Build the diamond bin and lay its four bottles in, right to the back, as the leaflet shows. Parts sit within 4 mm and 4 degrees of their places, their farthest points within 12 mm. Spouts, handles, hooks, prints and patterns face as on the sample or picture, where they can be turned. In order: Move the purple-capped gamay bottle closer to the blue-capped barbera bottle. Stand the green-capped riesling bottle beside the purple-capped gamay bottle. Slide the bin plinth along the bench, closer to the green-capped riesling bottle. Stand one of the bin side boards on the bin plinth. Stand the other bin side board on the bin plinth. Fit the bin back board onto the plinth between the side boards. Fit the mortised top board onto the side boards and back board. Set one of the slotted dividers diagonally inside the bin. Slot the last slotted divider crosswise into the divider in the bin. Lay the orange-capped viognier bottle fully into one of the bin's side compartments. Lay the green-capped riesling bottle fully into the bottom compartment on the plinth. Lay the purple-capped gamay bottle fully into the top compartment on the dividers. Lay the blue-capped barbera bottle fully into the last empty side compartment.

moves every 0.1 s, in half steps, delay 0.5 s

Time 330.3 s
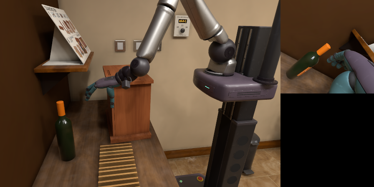C522 R459583431472594517405470507095t515492624i521602625m504602625r487602622l472600605e538467451

R447508523467536501500
R443506525467536501500
R438504528467534501500
R434504530465534502500
R431502531466534504500
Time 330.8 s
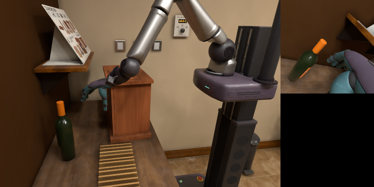C522 R451586432476597505409476534095t515492624i521602625m504602625r487602622l472600605e534471452

R431502531466534504500
R432500530468532503500
R446500526474526502500
R461498520481518503500
R479498511489510501500
